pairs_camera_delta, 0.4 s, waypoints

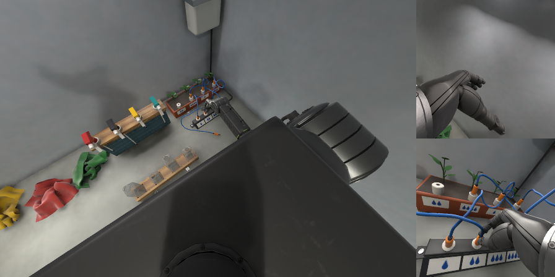R -13 -173 853, -28 42 86, -13 -91 40, 0, tips 13 33 104, 19 46 106, 5 38 53, -8 35 48, -18 35 43. L -447 -62 108, 3 -74 67, 100 6 1, 81, tips 13 10 103, 18 -89 104, 3 -90 105, -11 -90 102, -24 -88 86. Base. Head -34 66. Camera 784, 0 -41 -91

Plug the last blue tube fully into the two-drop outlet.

R: position x=+1 y=+8 z=+14 rotation rx=+0.0 ry=+0.3 rz=-0.1 thumb thumb_x=+1 thumb_y=+9 thumb_z=-3 index index_x=-4 index_y=-9 index_z=-3 middle middle_x=+0 middle_y=+0 middle_z=+1 ring ring_x=+0 ring_y=-1 ring_z=+1 little little_x=+0 little_y=+0 little_z=+1 | L: position x=+0 y=-2 z=+1 rotation rx=-0.1 ry=-0.1 rz=+0.0 | base forward=+0 left=+0 turn_left=+0.0
